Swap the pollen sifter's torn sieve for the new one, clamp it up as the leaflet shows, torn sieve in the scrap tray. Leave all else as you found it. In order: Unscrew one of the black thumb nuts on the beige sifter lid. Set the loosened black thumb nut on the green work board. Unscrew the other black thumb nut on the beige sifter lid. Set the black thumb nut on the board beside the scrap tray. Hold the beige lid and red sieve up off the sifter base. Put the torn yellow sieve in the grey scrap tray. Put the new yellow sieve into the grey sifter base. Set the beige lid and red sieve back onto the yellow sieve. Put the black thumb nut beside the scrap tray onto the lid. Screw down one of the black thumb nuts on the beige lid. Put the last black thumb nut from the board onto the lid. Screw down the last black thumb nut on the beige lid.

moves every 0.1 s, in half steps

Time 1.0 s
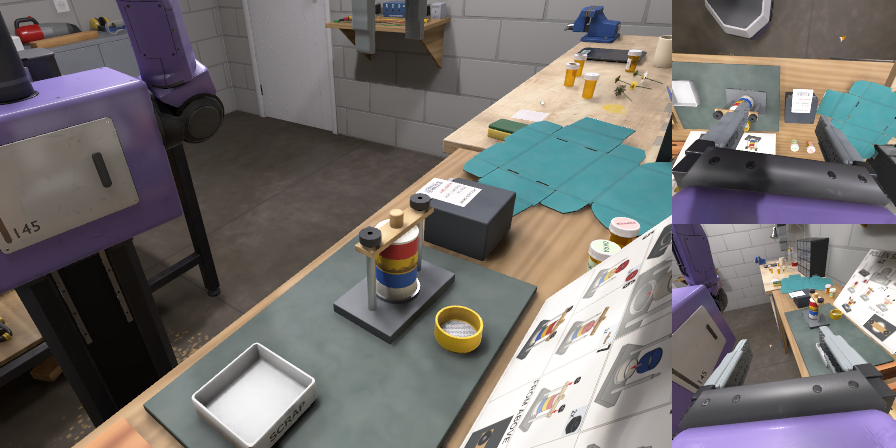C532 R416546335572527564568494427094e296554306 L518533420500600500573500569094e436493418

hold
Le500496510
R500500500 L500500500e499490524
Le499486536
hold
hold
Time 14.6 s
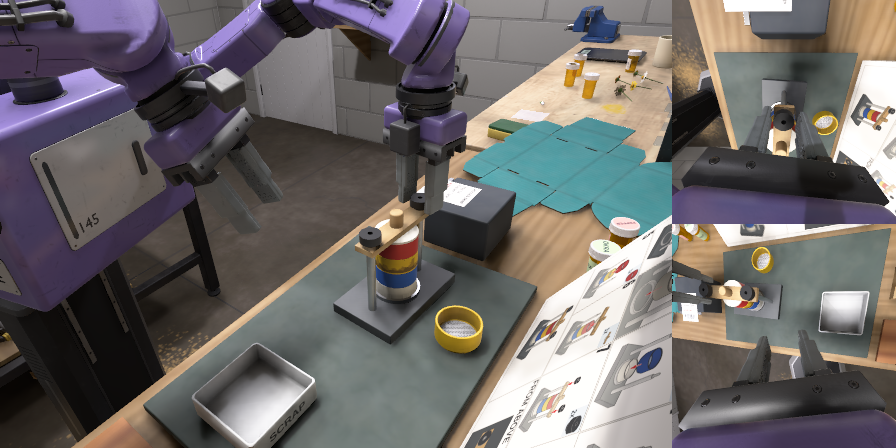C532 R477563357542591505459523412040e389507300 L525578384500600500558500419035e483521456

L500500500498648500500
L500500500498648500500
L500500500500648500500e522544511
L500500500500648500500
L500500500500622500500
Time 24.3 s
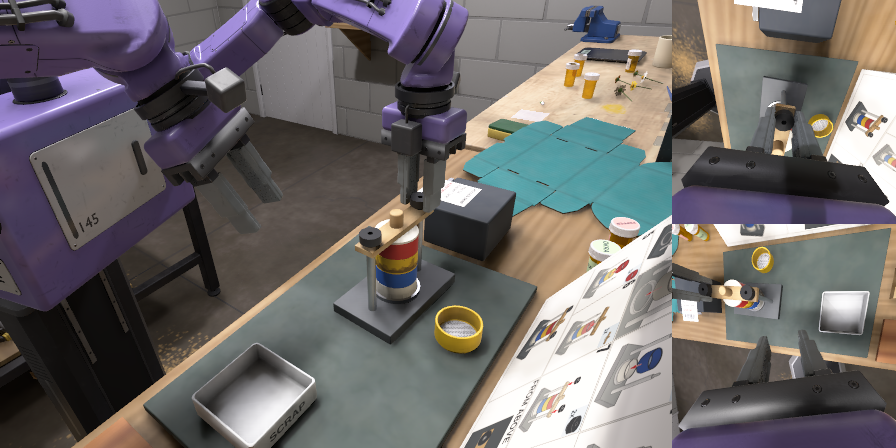C532 R477563357542591505459523412040e390506300 L525578384500600499580500440026e481518456

L500500500500352502500e469464477
L500500500500352502500
L500500500500352502500
L500500500500352502500e467472469
L500500500502352502500
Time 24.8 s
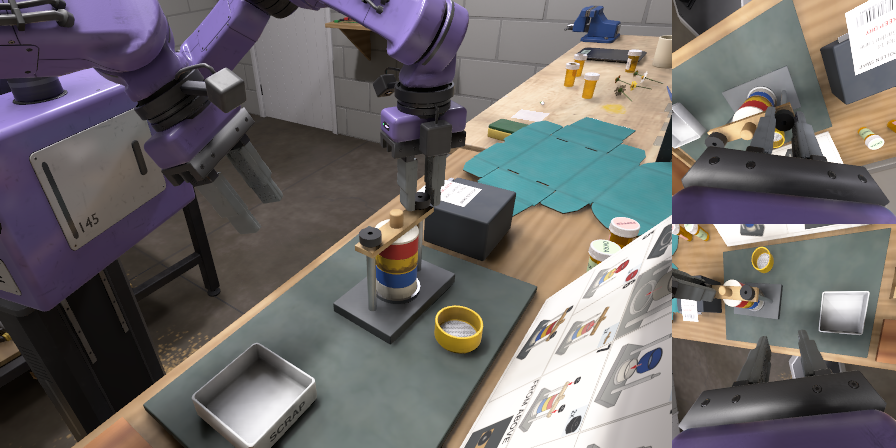C532 R477563357542591505459523412040e389507300 L525578384500600499593500538026e474511450

L500500500502352502500
L500500500500352502500e467478465
L500500500500350500500
L500500500500352500500
L502500500500352500500
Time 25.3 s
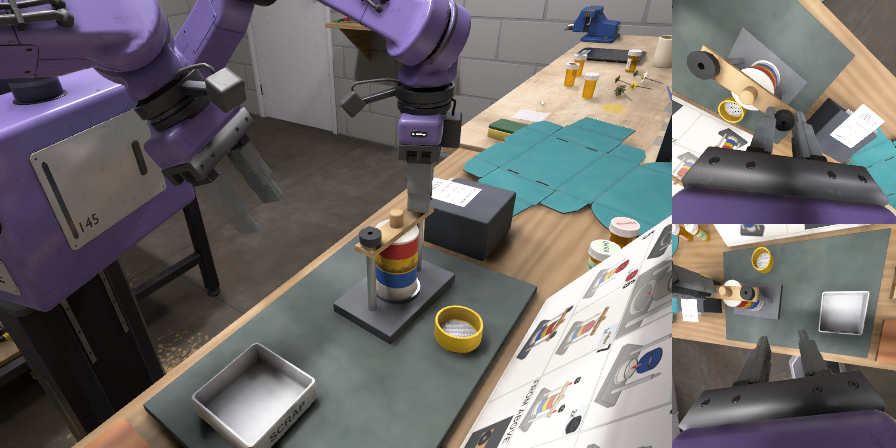C532 R477563357542591505459523412040e389507300 L525578384500600500515501599026e467506443

L502500500502352500500
L502500500502352500500e468492461
L502500500502352500500
L502500500502352500500
L500500500502352500500
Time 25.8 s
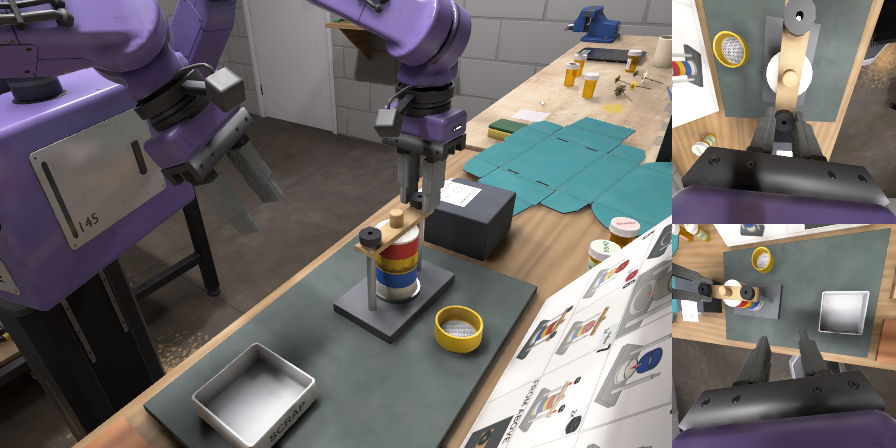C532 R477563357542591505459523412040e390506300 L525578384500600499423500564026e461505435

L500500500502352500500
L500500500502352500500
L500500500502358500500e481506471
L500500500502398500500
L500500500500442500500
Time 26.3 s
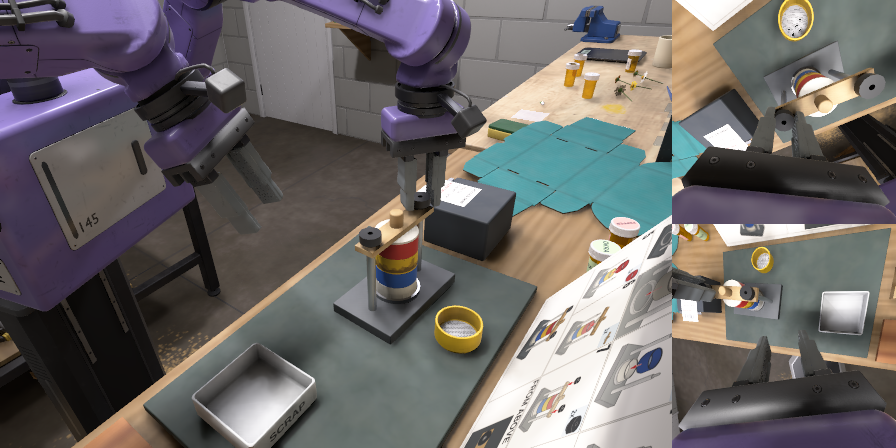C532 R477563357542591505459523412040e390506300 L525578384500600500404500471026e455505428

hold
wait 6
L500502500
hold
hold
L500502500500500500510
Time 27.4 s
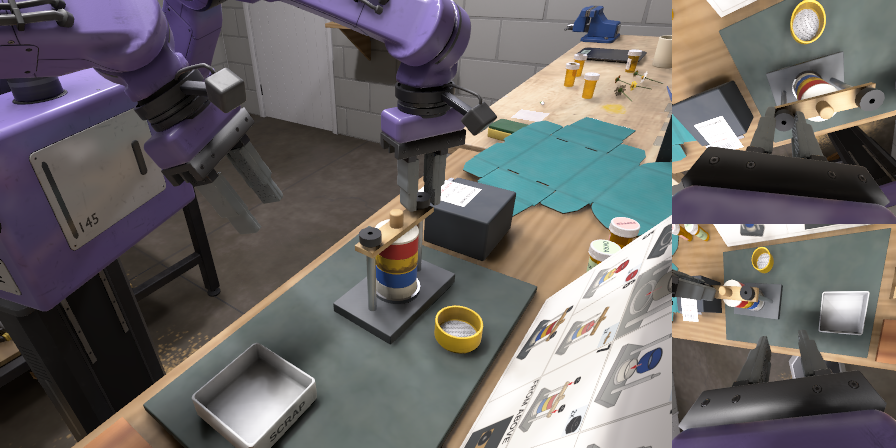C532 R477563357542591505459523412040e389506300 L525578384500600500407500463026e455505428

L500502500500500500509
hold
hold
L500498502500508500500
L500498502500546500500
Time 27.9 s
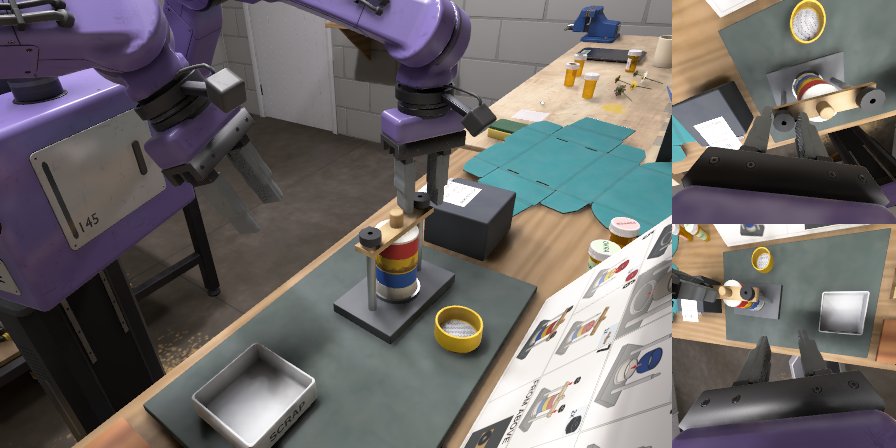C532 R477563357542591505459523412040e389506300 L525578384500600500407500464035e455505428

L500500500500590500500
L500500500500626500500
L500500500500642500500
L500500500500646500500
L500500500500648500500
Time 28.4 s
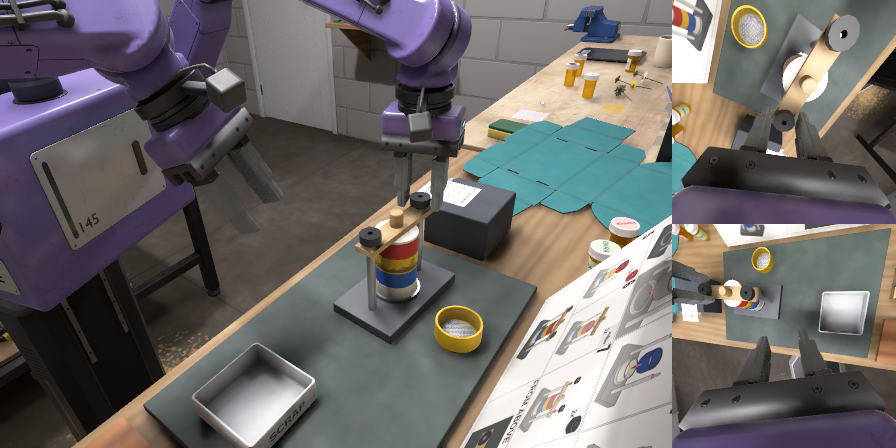C532 R477563357542591505459523412040e389506300 L525578384500600500412500548035e459505433

L500500500500648500500
L500498500500648500500e538508546
L500500500500648500500
L500500500500648500500
L500500502500648500500
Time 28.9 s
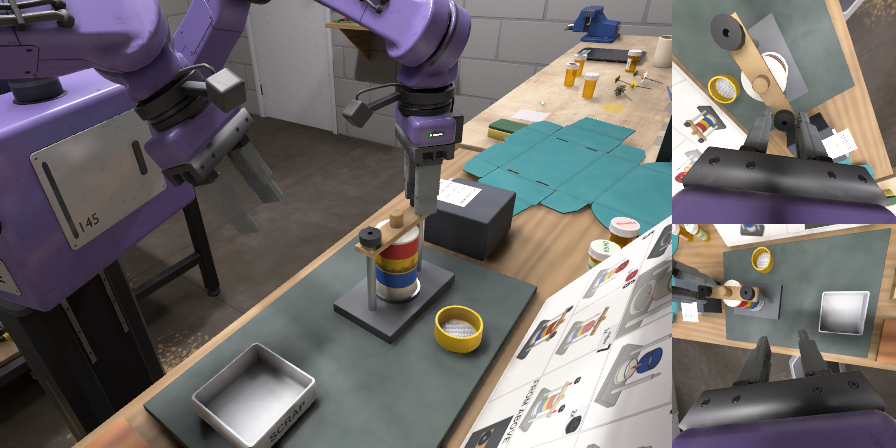C532 R477563357542591505459523412040e389507300 L525578384500600500496500600035e466506442

L500500502500648500500
L500498500500648500500
L500500500500646500500e538526538
L500500500500646500500
L500500500500646500500
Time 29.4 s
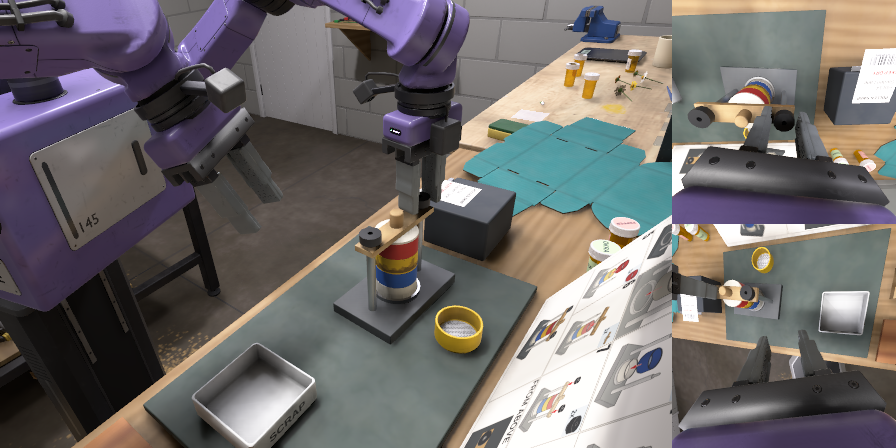C532 R477563357542591505459524412040e389506300 L525578384500600500583500555035e474510449

L500500500500648500500
L500500500500648500500e535536529
L500500500500648500500
L500500500500648500500
L502500500500648500500
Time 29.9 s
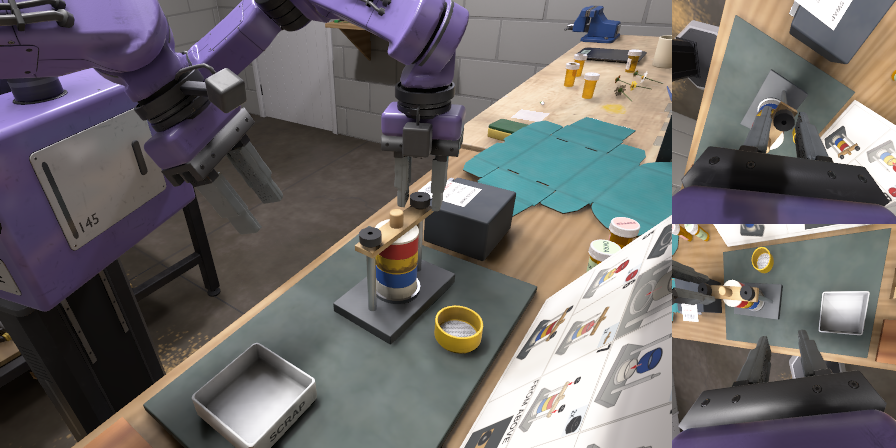C532 R477563357542591505459523412040e389506300 L525578384500600500590500457035e480517455

L500500500500648500500e529542519
L500500500500648500500
L500500500500648500500
L500500502500646500500
L500500500498646500500e524544511
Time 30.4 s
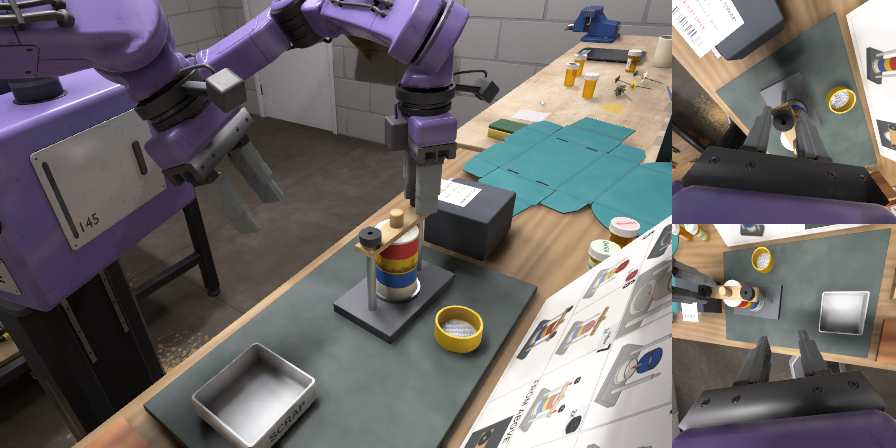C532 R477563357542591505459523412040e389507300 L525578384500600500510500400035e485525458

L500500500498646500500
L500500500500640500500
L500500500500602500500
L500500500500558500500
L500500500
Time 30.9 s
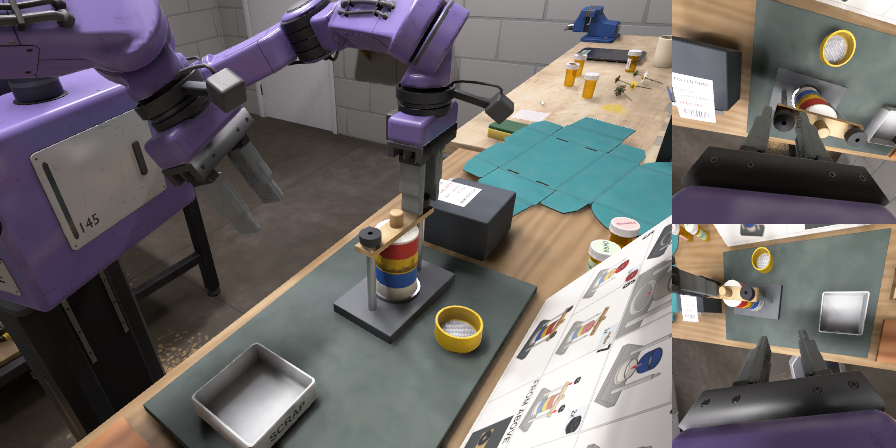C532 R477563357542591505459523412040e389507300 L525578384500600500439500421035e489532459

L500500500500506500484
hold
hold
hold
L500500500500492500500
L500500500500454500492e498494500
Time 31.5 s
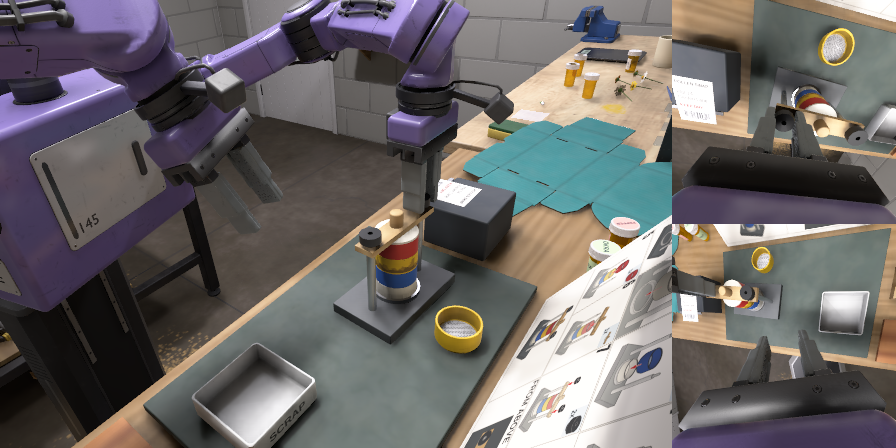C532 R477563357542591505459523412040e389507300 L525578384500600500440500420026e489532459

L500500500500410500500
L500500500500374500500
L500500500500358500500
L500500500502354500500e478460491
L500500500502352500500
